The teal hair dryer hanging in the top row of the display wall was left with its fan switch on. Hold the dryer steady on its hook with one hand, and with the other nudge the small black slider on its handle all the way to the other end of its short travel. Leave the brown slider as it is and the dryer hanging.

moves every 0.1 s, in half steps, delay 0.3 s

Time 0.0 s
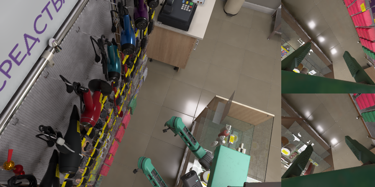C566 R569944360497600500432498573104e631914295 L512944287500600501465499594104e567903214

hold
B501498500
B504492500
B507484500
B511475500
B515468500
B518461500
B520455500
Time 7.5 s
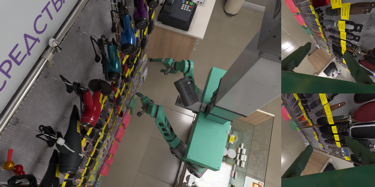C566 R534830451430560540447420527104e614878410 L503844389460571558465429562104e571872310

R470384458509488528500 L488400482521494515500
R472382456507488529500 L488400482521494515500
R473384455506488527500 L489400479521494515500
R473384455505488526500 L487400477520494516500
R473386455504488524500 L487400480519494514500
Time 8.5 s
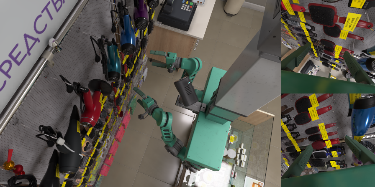C566 R521775431406518529484402509104e588857410 L498797380440535572481406529104e561863314

R475386454499488513500 L484402479517494511500
R474388457499488513500 L484402479514496510500e425456535
R474388457497488514500 L481402479513496508500
R472386456497490514500 L477396479514494510500
R472392456498490511500 L480400480514494510500
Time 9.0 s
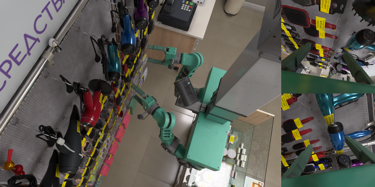C566 R513744418402505519497400509104e576836406 L494769374433516573490401514104e554851316

R473404463498490508500 L482416483511496510500
R474418471497492507500 L481426486510496508500
R480442480 L485448491
R487466487499496503500 L492468495504498502500
R494484494 L496486498
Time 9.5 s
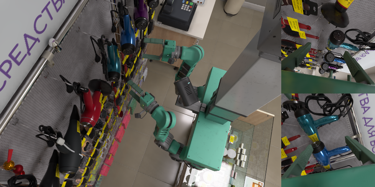C566 R506717408401497510504401511104e574814401 L489746369430504571498400503104e542838320

hold
hold
hold
R498500501 L498500501
R489502502 L491502508
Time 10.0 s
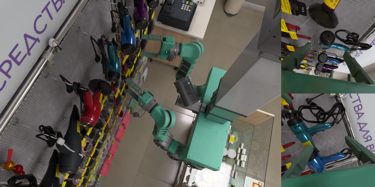C566 R503709405400495508506401512104e574806400 L487738368429500570500400500104e540832319

R478504503 L479506519
R460506505 L464508533
R444506505 L455506541e486502523
R435508506 L450504544500498500500
R432508509503498501500 L450504544
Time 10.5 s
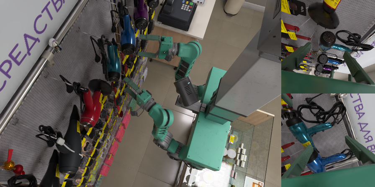C566 R501709405400495507506401512104e573806401 L485739370429500570500400500104e540833320

R433510508 L453504542
R435508506 L457502540
R442508507 L464500533
R449508507 L473500527501498502469
R456506505 L483500518
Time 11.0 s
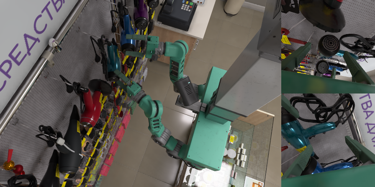C566 R484711407400495506506401511104e570806403 L472740381428500569499400500104e537832325

R462506503 L490498511
R471504502
R478504503
R484504501
R491500501
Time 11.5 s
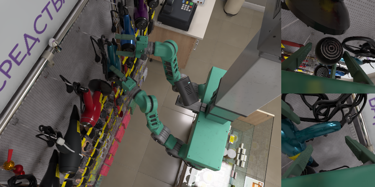C566 R473713408400495506506401511104e567805403 L467740386427500569500400500096e536831327

R496500501 L500498500
hold
hold
hold
hold
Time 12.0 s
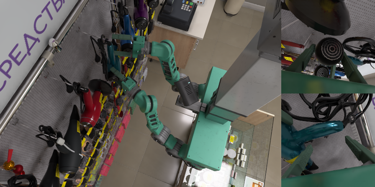C566 R470713409400495507506401511104e567805404 L467740386427500569500400500077e536830327

hold
L500496500
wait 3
R498502497
R494504494
R490506492
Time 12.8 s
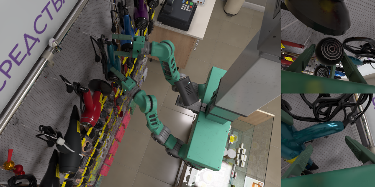C566 R470713409400495507506401511104e567805404 L467740387427500569500400500077e536830327

R490506492
R490502492
R493494493500502500500
R496488498
R500484500
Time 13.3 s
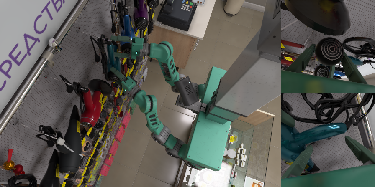C566 R468715407400495506506401511104e566806403 L467740386427501569500400500077e536830327

R498484501
R501480502
R501480502
R500482500
R500486500
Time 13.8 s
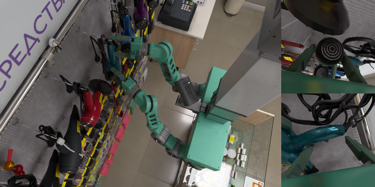C566 R467712407400495507506401511104e567802402 L467740386427500569500400500077e536830327

R500490500
hold
hold
hold
R501498502
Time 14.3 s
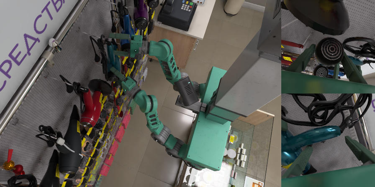C566 R467709407400496507505401511104e568799402 L467739386427499568500400499077e536830327

R501500502
R502504503
R506506506 L500500500497500499527
R514508507
R523508506
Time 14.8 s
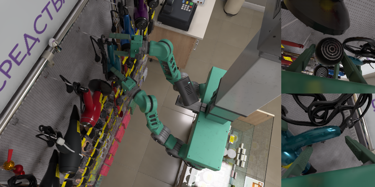C566 R467710407400496507505401511104e568799402 L467740387427499569500400499077e536830327

R531506504
R536506500
R540502500
R544500498 L502500499
R544498498 L504500495
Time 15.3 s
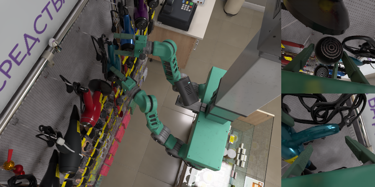C566 R473711408400494507507401511104e567803403 L467740386428500569500400501089e536830327

R544498498 L510500489
R546498497 L520500480
R546500497 L533502469
R546498497 L545500459
R542498499 L552500452
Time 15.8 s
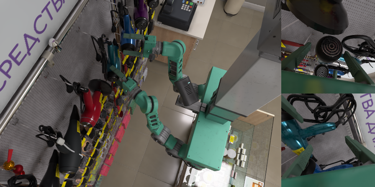C566 R484711408400494507506401511104e569806403 L468740385427500569500400500104e536830327

R538496499 L556500447
R531498499 L553500449
R521500499 L541500461
R512500500 L527500475
R506498498 L511500488
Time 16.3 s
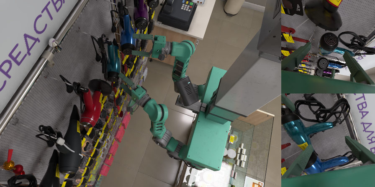C566 R494710407400494507506401511104e571807402 L480740374427500569500400500104e539833323

hold
L500500500
hold
hold
hold
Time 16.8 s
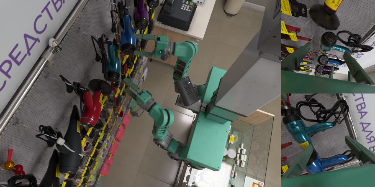C566 R497710407400495507506401511104e572807402 L485740369427500569500400500104e540834320

hold
L500502500
hold
hold
hold
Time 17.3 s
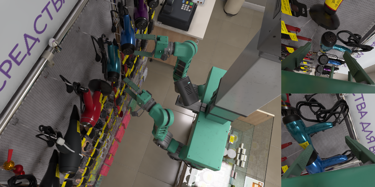C566 R497710407400495507506401511104e572807402 L485740369427500569500400500104e540834320

hold
hold
hold
hold
hold
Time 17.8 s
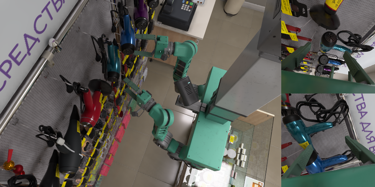C566 R497710407400495507506401511104e572807402 L485740369427500569500400500104e540834320

hold
hold
hold
hold
hold
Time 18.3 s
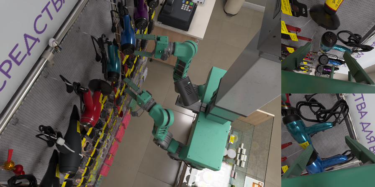C566 R497710407400495507506401511104e572807402 L485740369427500569500400500104e540834320

done
